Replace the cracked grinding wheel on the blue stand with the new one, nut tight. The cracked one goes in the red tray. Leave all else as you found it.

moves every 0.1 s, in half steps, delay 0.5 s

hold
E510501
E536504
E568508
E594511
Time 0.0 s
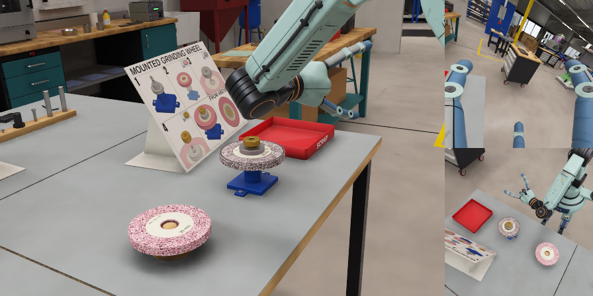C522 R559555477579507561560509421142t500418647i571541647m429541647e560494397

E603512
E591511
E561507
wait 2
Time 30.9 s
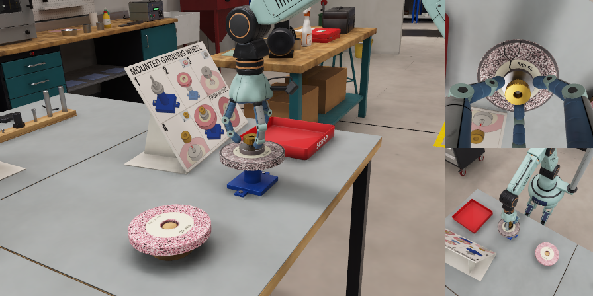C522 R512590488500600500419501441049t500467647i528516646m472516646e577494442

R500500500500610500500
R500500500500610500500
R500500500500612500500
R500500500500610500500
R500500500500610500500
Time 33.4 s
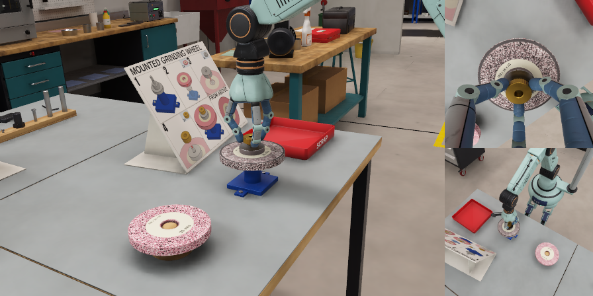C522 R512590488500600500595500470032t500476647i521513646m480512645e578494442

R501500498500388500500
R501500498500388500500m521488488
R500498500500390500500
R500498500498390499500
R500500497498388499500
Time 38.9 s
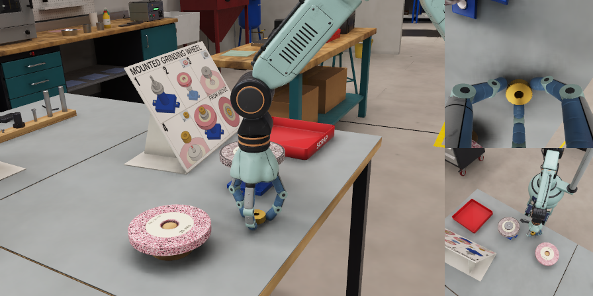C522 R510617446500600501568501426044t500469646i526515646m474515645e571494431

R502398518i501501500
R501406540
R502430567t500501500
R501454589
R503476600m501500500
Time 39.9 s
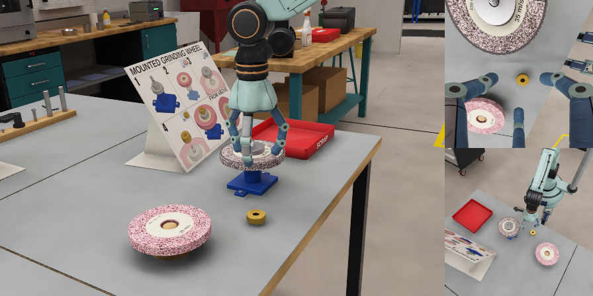C522 R511584462500600500568500426071t500457647i538522647m462522647e584488432

R501548520
R499540504t500506500i495497500m505497500
R501524498t500504499i495497499m505497499
R501510498500502500500t500518495i478487493m522487493
R500504500t500505500i496497500m504497500
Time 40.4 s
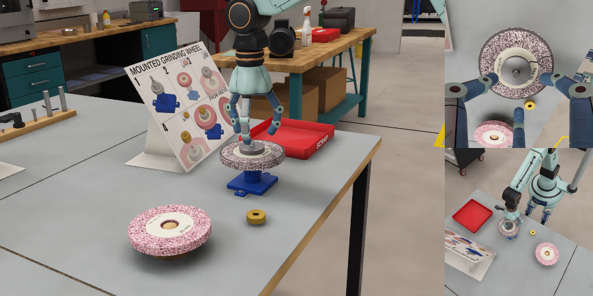C522 R512588487500600500568500426070t500457647i538522647m463522647e578494442

Rt500500501i500500501
Rt500516496i480488493m519489493
Rt500532486i462478478m537479478
R500500500t500540479i455473466m545474466
R500490500t500538479
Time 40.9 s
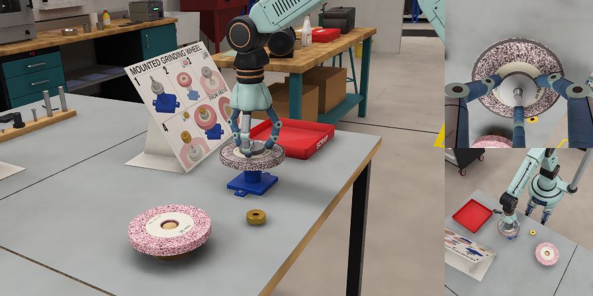C522 R512595488500600500567500426052t500464645i529517645m472517645e576495443

R500478500t500537480m543475468
R500464500t500535482i458474470m540476471
R498456499i458474469m541476470
R489452495
R473456486
R443472470t500536482i457473468m541475469
R416492456
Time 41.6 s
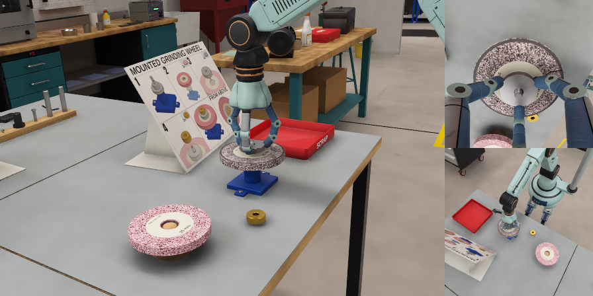C522 R512591488500600500567500426050t500466645i529518646m473516645e577494442

R402506448
R402512448
R406524449
R413542454
R436570465
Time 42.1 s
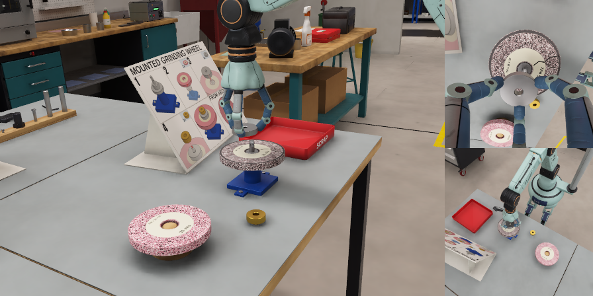C522 R503582484500600500567500426050t500467645i529518646m473516645e573496441

R459594479
R482604490
R497604498
R502578501
R502554501t500528488i466478479m533480480
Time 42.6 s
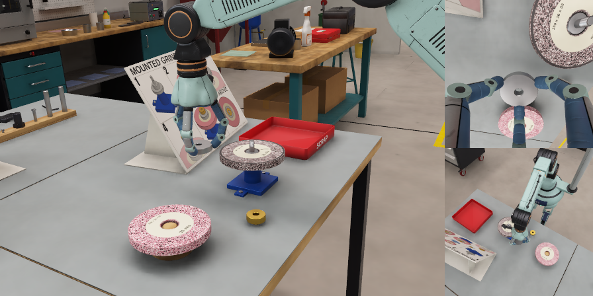C522 R478590471501600500567500426050t500466645i529518646m473516645e556510440

R502526501t500510497i487492496m513493496
R503512500t500499500i501500500m499500500
Rt500497500i502502500m498501500
R500504500t500496500i504503500m496502500
Rt500493500i507504500m491505500
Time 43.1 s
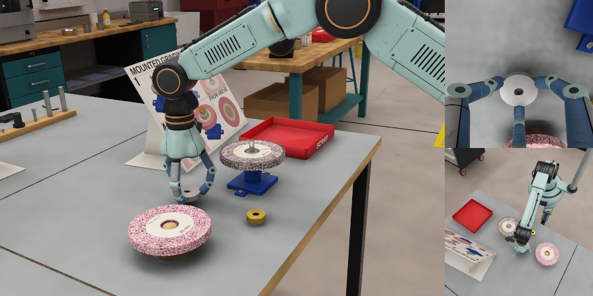C522 R474614469501600500567500426050t500466645i529518646m473516645e549518442

Ri508504501m490506501
Rt500497501i508504501m490505501
R500500500i506503501m492504501
R502480501i505502501m494503501
R502454501
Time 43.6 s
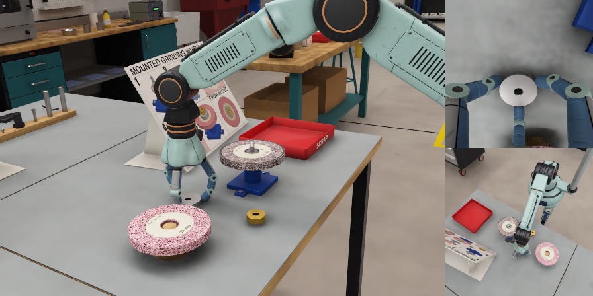C522 R474617469500600500567500426060t500460646i532520646m469518645e549519442

R500426500i499499500m502499500
R502406501i497498500m504498500
R513402506
R527410514t500493500i504503500m496502500
R548428526t500481500i516509500m485509500
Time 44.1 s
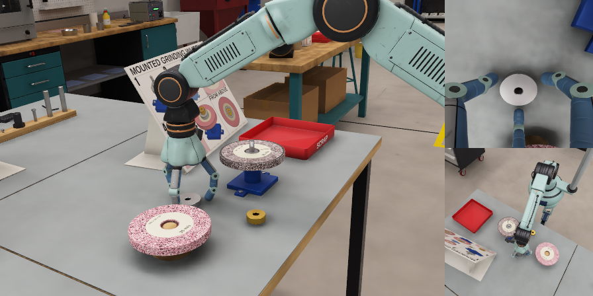C522 R474612469500600500567500426076t500457647i541523647m459524647e550517442

R570450536t500470500i525515500m475514500
R582474543t500471500i527516499m473516499
R589490547
R592498550t500491499m491505499
R589500547t500496499
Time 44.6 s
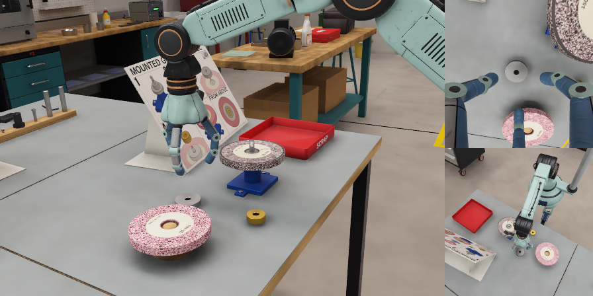C522 R479590471500600500567500426078t500453647i541523647m459524647e559506440

R574502537
R557502530
R532500517
Rt500501500
hold
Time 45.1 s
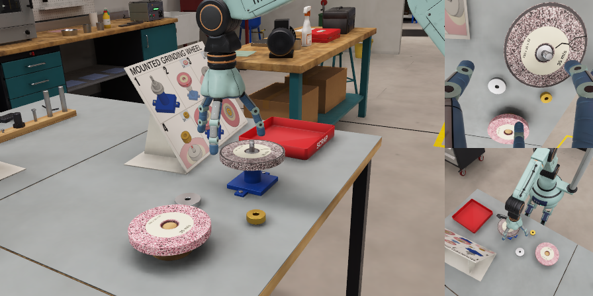C522 R501585483500600500567500426142t500419647i571541646m429541646e575495441

hold
hold
hold
Rt500495498i504502498m496502498
Rt500486492i512507493m488507493
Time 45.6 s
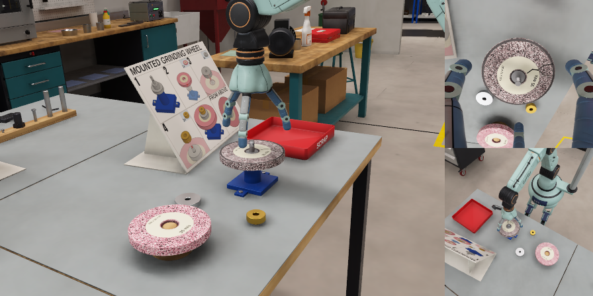C522 R512585488500600500567500426142t500418646i571541646m429541646e579493441

Rt500478486i520511487m481511487
Rt500479484i520511485m480511485
Rm487508488
Rm493504493
hold
hold
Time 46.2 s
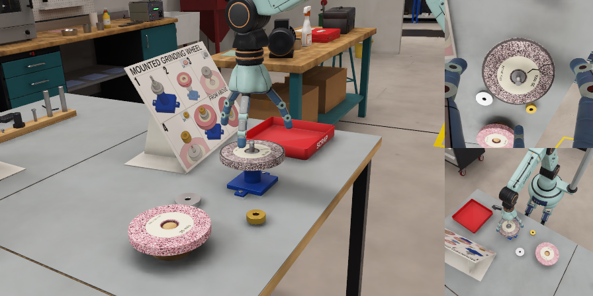C522 R512585488500600500567500426142t500400636i586550637m414549638e579493441

R500536500t500506504i495497503m506496504
R500568500t500512510i489494508m512493509
R500566500t500512510i489494508m511494509
R500544500t500512509i490494508m510494508
R500524500t500512508i490495507m512493508
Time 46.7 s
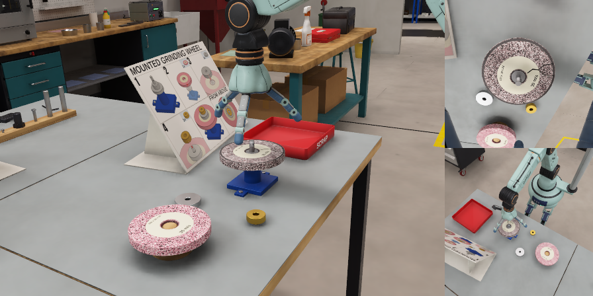C522 R512585488500600500567500426142t500391627i595555629m405555629e579493441

R500512500t500511507i488493508m513493508
Rt500509506i489494507m511494506
Rt500508503i490494504m509495503
Rt500508501i492496502
Rt500506501i490494504m510494504
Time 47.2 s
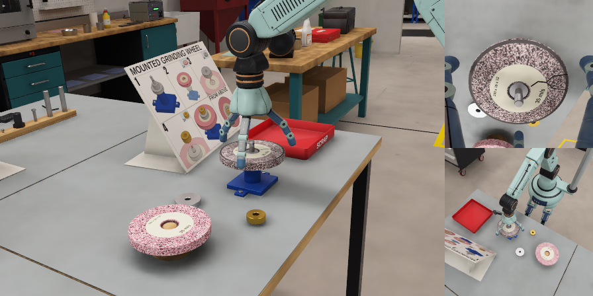C522 R512598488501600500567500426142t500409641i581546640m421546641e575496444

R500498500t500520505i466480507m535480506
R500490500t500538505i442466500m558466499
R500484500t500546504i435463495m565463493
R500472500
R500458500
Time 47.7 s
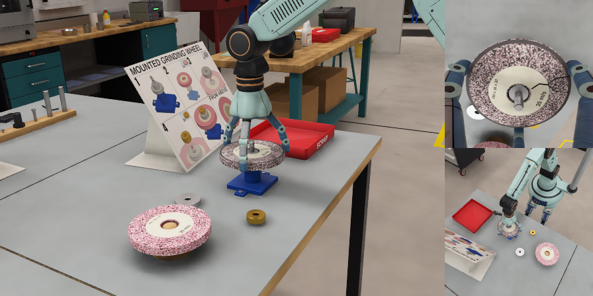C522 R512599488500600500567500426142t500419645i570541646m431540646e575496444

R500442503i437464495m564465494
R503432510500502500500t500543504i439465496m562466495
R514446532500508500500t500542504i440465497m560467496
R527472556500514500500t500541504i442466497m559468496
R535498578500518500500t500540504i443467498m557468497
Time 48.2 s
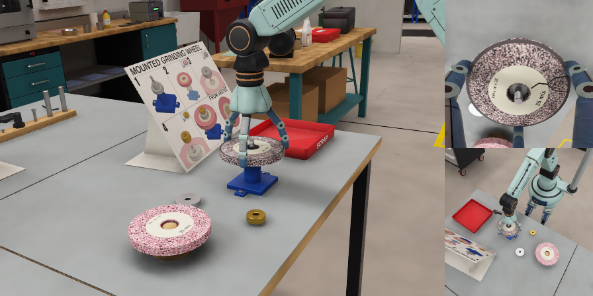C522 R512594488500600500567500426142t500419646i568539647m432538647e576495443

R542516593500522500500t500539505i444467499
R544526597500524500500i444468499m556469498
R544528597501524498500t500538504i445468499m555470498
R545528600503524500500
R544526597502522501500
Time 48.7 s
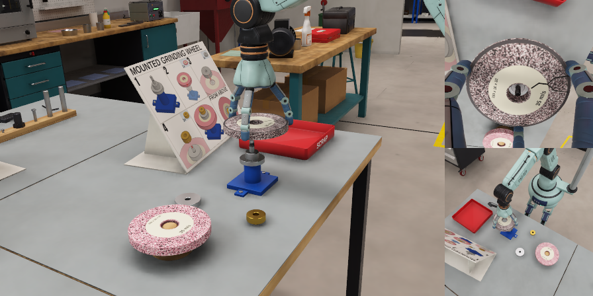C522 R517584499500600500560500420142t500419646i568539647m432538647e579494446

R544528597502522501500
R544528597503524500500t500537505i447469500m554471499
R543530596501524498500t500536505i448470501m552471500
R542534593500522500500t500535505i450471501m551472500
R534534577502518501500m550473500
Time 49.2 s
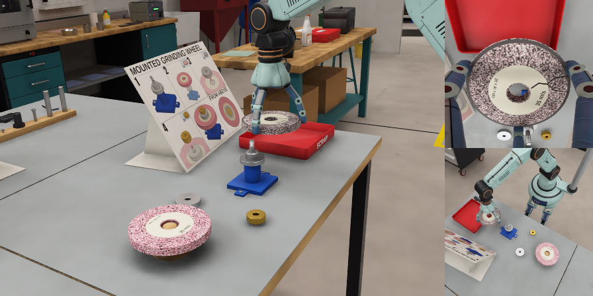C522 R529592526500600499541499409142t500419646i569539647m432538647e578502460

R528528558503514500500
R514514532503508500500t500534505i451472502m549473501
hold
R500496500
hold
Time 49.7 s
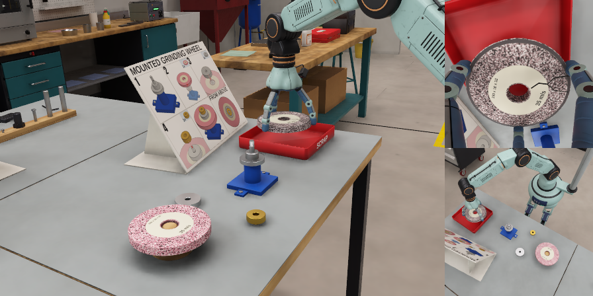C522 R540602551500600499521499402142t500419646i569539647m432538647e579516477

R501502498
R500526497
R498552496
R500550497
R501536498t500526506i464478505m537480504
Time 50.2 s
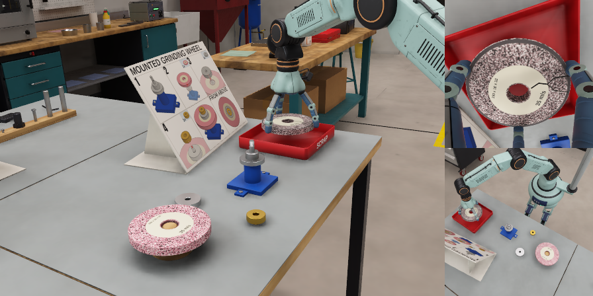C522 R542604555500600500518500402142t500419646i569539647m432538647e579519480

R501518498t500509503i488493504m512493504
R500506500t500499500i501501500m499501500
R500504500t500498500i502502500m497502500
Rt500496499i503502498m496502499
Rt500495498i505503497m495504497
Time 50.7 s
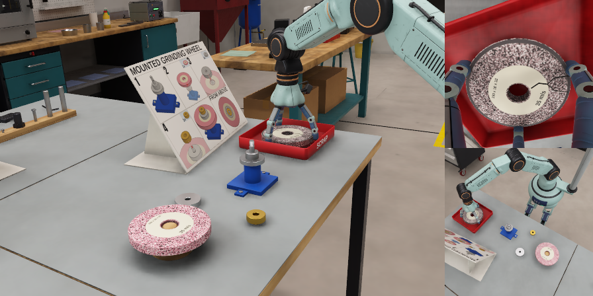C522 R542615555500600500518500402142t500418646i569539647m432538647e578522482

Rt500497499i505503497m495504497
Rt500500499i502502499m496504497
R500496500m499501499
R500474500t500501500
R500446497t500496498i503502498m497501498
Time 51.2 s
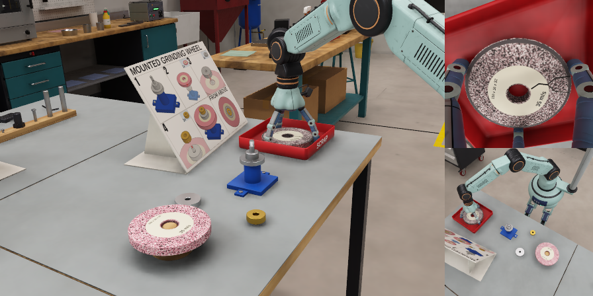C522 R542616555500600500518500402142t500413644i573542645m427541646e578522482

R495422489t500495497i504502497m496502497
R489412478502500501500
R477414457513500506500
R466420437525500513500
R461426424529500518500
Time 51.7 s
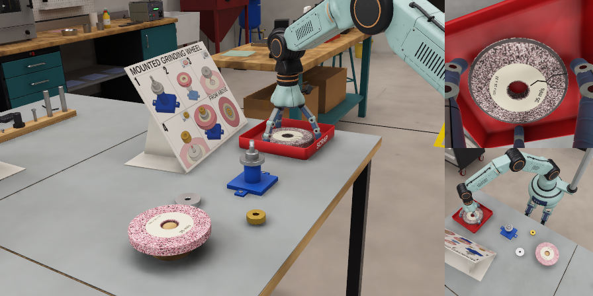C522 R542608554500600500518500402142t500411643i577545643m423544643e579520480

R460430421530500521500
R462434422528500522500
R460436421527500524500
R458442417523498526500
R456450416521496529500
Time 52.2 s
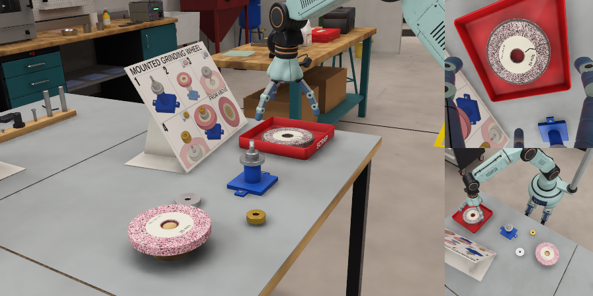C522 R534586540490598519516520403142t500408641i579546641m420546641e583500461

R455458410519496533500
R453466406516496533500
R452474408512494535500
R449482406508492537500
R449490406500492532500
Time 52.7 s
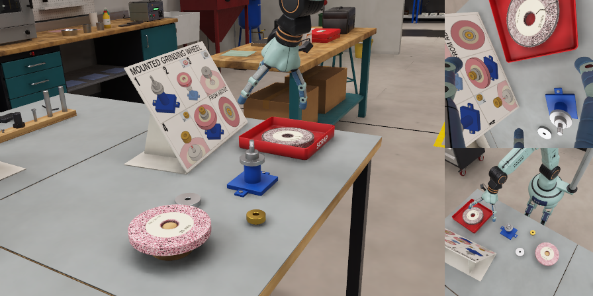C522 R521570518466585541509546412142t500408641i579546641m420546641e595484435

R447496405493492524500
R444500405484490513500
R443504404478490504500
R441508400472492491500
R439512402468492480500
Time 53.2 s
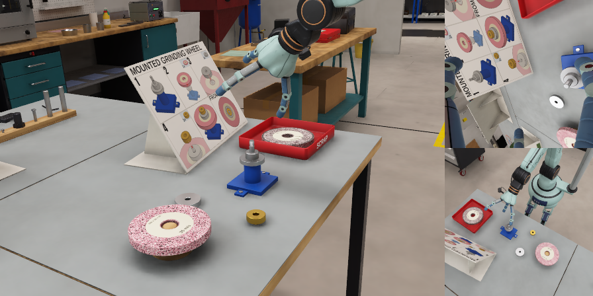C522 R509564496442568545499554416142t500408641i579546641m420546641e607480422

R440522404468492473500
R443530407470492469500
R445538411476494468500
R448546415480496466500
R450556418482498466500
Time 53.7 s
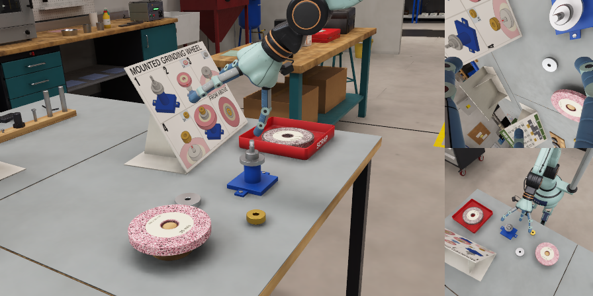C522 R494566470440576527504536407142t500408641i580546641m420546641e604480423

R450562421485498465500
R453566424488498465500
R456566427491498464500
R460558438495500465500
R468546451499500467500
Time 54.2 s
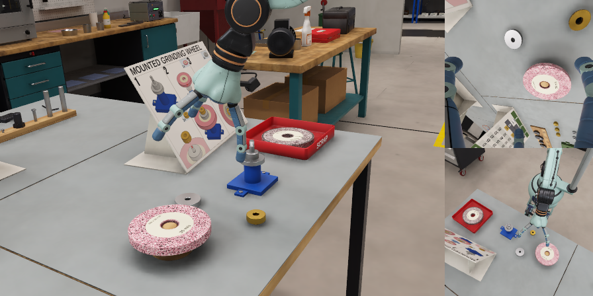C522 R481577446465593507515513402142t500408641i579546641m420546641e582488427

R483526471499500480500
hold
hold
hold
R496536499
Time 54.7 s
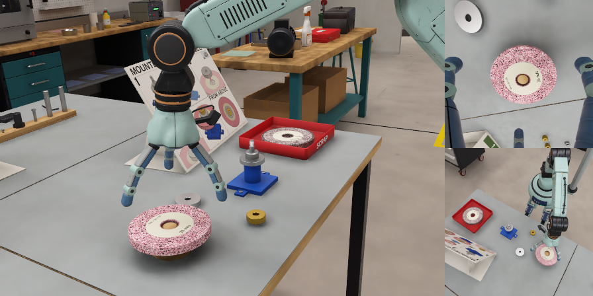C522 R471593428498600501517501401142t500408641i579546641m420546641e555506423

R492566497
R494564498
R498546499t500508505i495497504m505497504
R500526500t500514506i489494506m510494506
R502510501i489494505m510494505
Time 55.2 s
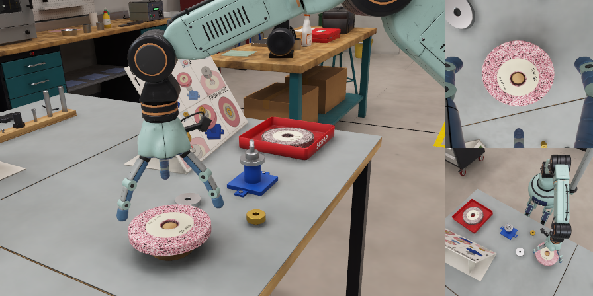C522 R470597427500600501517501401142t500408641i579546641m420546641e553508423

R500504500t500507502i491495503m510495503
Rt500499500i493496503m507496503
R500500500498500499500t500518505i469482507m530483507
R500500500t500538505i446469502m553470502
Rt500545503i440465497m559466497
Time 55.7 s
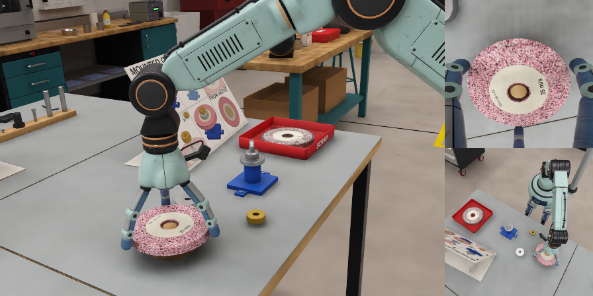C522 R469607426500600501517501401142t500419646i571541646m428541645e550512423

hold
R500496500
R500486500t500542503i442466497m556466497
R500472500t500538504i446468499m552468500
R502456501t500535504i451470501m548471501
R505432506500498500500t500532505i455472503m544474503
R510414514500496500500t500530505i458474503m541475503
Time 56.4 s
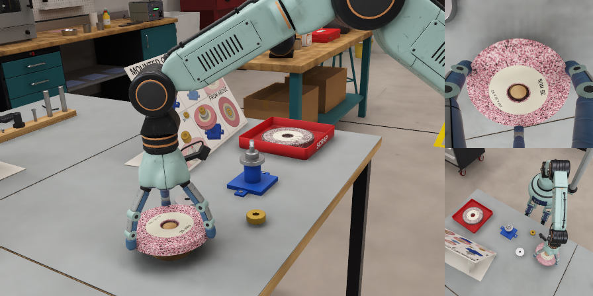C522 R469607426500600500517500402142t500420646i568539647m432539647e550512423

R524416536500492500500t500529505i460475504m539476504
R539432559500486500500i461476504m538477504
R551450577500482500500i461475504
R556470583500482500500t500532505i459474503m540476503
R560484588500480500500t500533505i457473503m542475503
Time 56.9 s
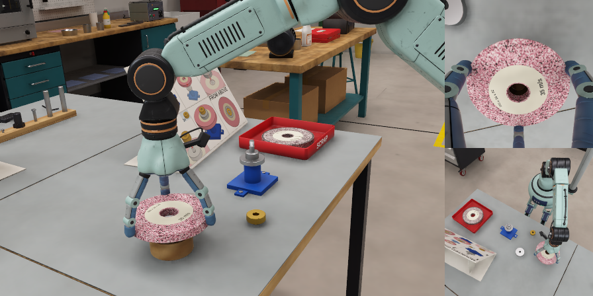C522 R470594428500600500519500402142t500419646i568539647m432539647e554508424

R562490590500480500500
R562494590501480498500
R560494588501480498500t500534505i457472503m542474503
R560494588501480498500
R560494588503480500500
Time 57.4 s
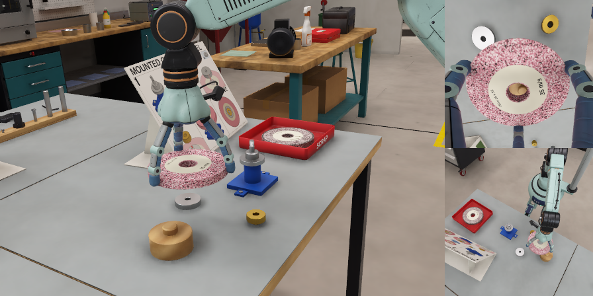C522 R483583447500600500534500406142t500419646i568539647m432539647e566498430

R561494591503480500500m542473503
R560498586501480498500
R548514570500484500500t500535505
R535532551500488500500
R518546527
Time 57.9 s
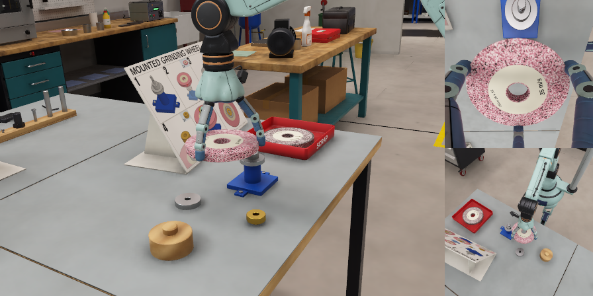C522 R500582472500600500551500414142t500419646i568538647m432538647e575493437

R506548509i458471503
R503532500
R501508498
hold
hold
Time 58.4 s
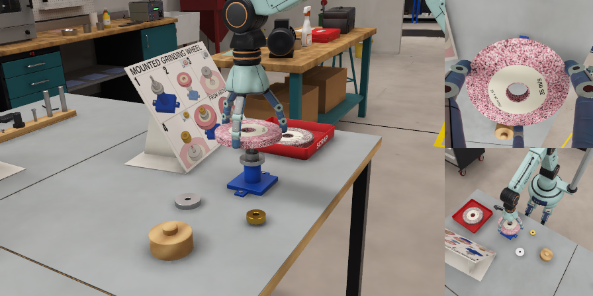C522 R511587488500600499562499422142t500419646i568538647m432538647e577494442

R501500498m541472503
R502506497502500501500
R502510497
R501512498t500536505i459470503
R500514500
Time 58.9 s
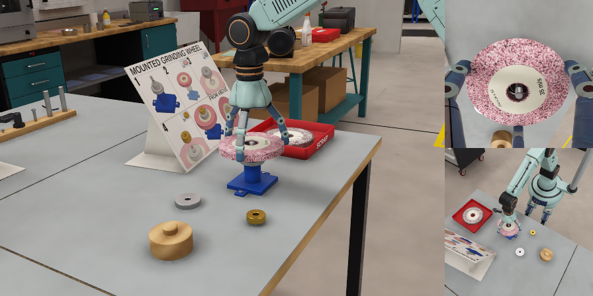C522 R511593488500600500562500422142t500419646i568538647m432538647e576495443

R500520500t500526506i469478505m530479505
R500514500t500509502i490493503m510493503
R500504500t500499500i501501500m499501500
Rt500497500i502502500m497502500
Rt500496500i504502499m496502499
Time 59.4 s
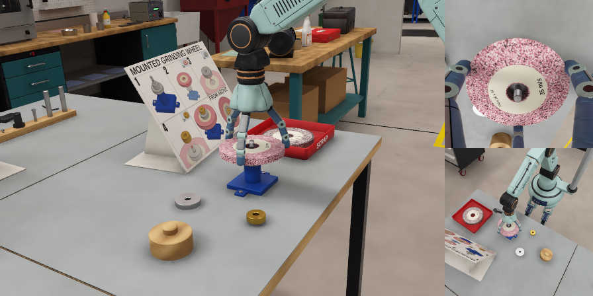C522 R512596488500600500562500422142t500419646i568538647m432538647e576495443

R500502500t500495498i505504497m495503497
Rt500498498m497503497
Rt500500499i501502498m498502498
R500496500
R500472500t500501500
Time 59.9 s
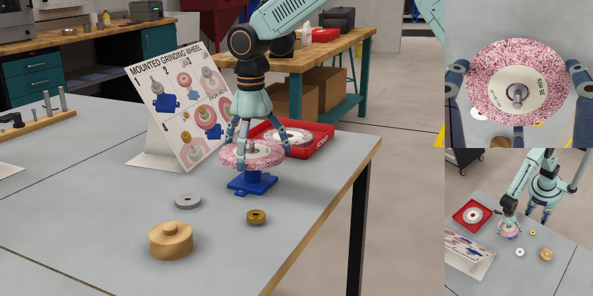C522 R512599488500600500562500422142t500415645i572540646m428540646e575496444

R498448499t500509503i497498503m503499503
R493432495t500508503i493496503m509496503
R480432491t500511502i491495502m510494502
R453452477i490494501m510494501
R427478461t500505500i490494500m510494500
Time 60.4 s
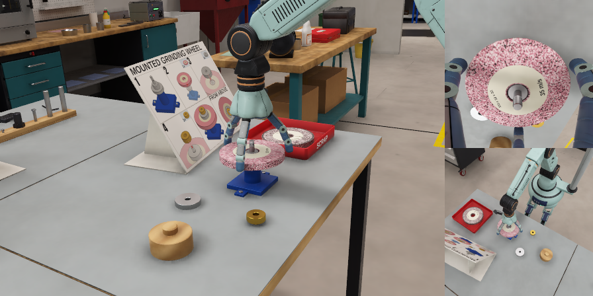C522 R512598488500600500562500422142t500413644i574543644m425543644e576495443

R408496453t500508500i490494500m510494500
R403508450t500508500i490494500m510494500
R403520450t500507500i490494500m510494500
R408532453t500507500i490494500m510494500
R426558463t500507500i490494500m510494500
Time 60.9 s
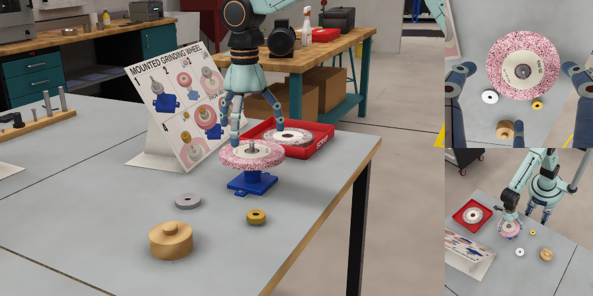C522 R505583484500600500562501421131t500426647i563536647m437536647e574495441

R448580473t500508500i490494500m510494500
R471582485t500509500i491495500m504498500
R491568496t500509500i496498500m504498500
R500540500t500509500i497499500m504498500
Rt500510500
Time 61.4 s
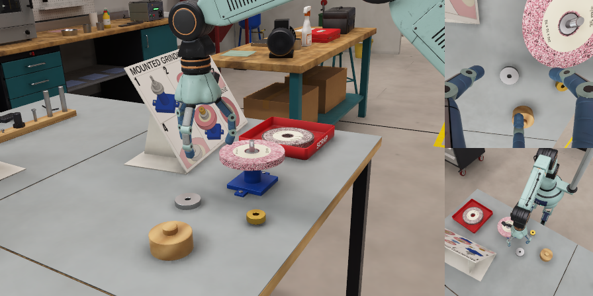C522 R478590471501600500562500422095t500439647i546526647m454526647e557509440

Rt500508499i486492497m514492497
R500500500500500500500t500504500i499499500m501500500
R500500500
R500504500
R502530501
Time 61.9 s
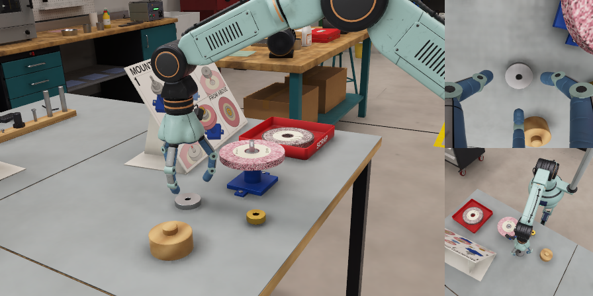C522 R474605469500600500562500422074t500453647i538522647m462522647e552514441

R502558501
R502556501
R500540500t500506500i495497500m505497500
R500520500t500504499i495497499m505497499
R500510500t500517495i478488493m522487493
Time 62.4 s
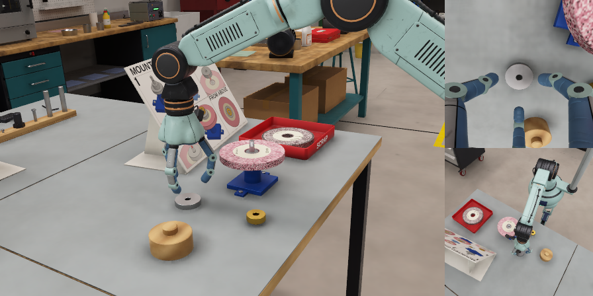C522 R474605469500600500562500422069t500457647i536521647m463521647e551515441

Rt500505500i496498500m504497500
Rt500501500i498499500m501499500
Rt500517495i478487491m521488491
Rt500532486i461477476m538478476
R500498500t500539480i455474466m545474467
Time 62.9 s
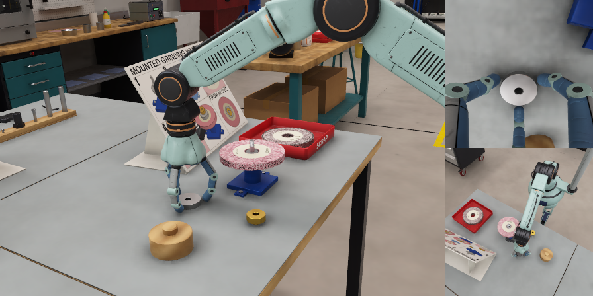C522 R474616469500600500562500422059t500462646i532518646m468519646e549518442

R500478500m544475468
R500454500i456474467
R500422500
R504400501i456473467
R514392508
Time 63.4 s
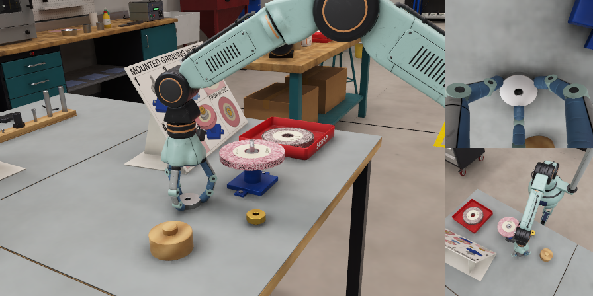C522 R474616469500600500562500422050t500466645i528517645m472516645e549518442

R530398516
R555418529
R577444539
R592468550
R595484552
